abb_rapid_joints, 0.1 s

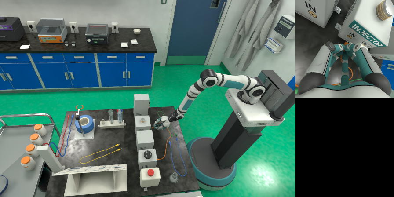R joints 5 74 94 -3 -33 109, 709 -48 57, 71 -3 -71, -26 -94 -22, 8, tips 0 -13 146, 10 -4 145, 7 9 146, -6 11 146, -10 -5 145. Torso joints 858. Base. Camera 967 848 1330, -12 -70 -71, -99 10 8
MoveAbsJ [4.9,74.1,93.9,-3.0,-33.2,109.0], vmax, fine, tool0;
g_MoveTo 8.5;
Set_thumb [0.0,-13.0,146.2];
Set_index [9.9,-3.8,145.2];
Set_middle [7.0,9.0,145.8];
Set_ring [-5.8,10.9,145.7];
Set_little [-9.6,-4.8,145.4];
Set_torso [857.5];
Set_base [0.0,0.0,0.0];

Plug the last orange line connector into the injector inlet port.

MoveAbsJ [5.1,74.5,92.6,-4.3,-32.5,109.1], vmax, fine, tool0;
g_MoveTo 0.0;
Set_thumb [0.0,-9.2,144.2];
Set_index [7.1,-2.2,143.6];
Set_middle [3.9,4.9,143.3];
Set_ring [-3.6,5.6,143.4];
Set_little [-5.8,-2.3,143.3];
Set_base [0.1,0.0,0.0];
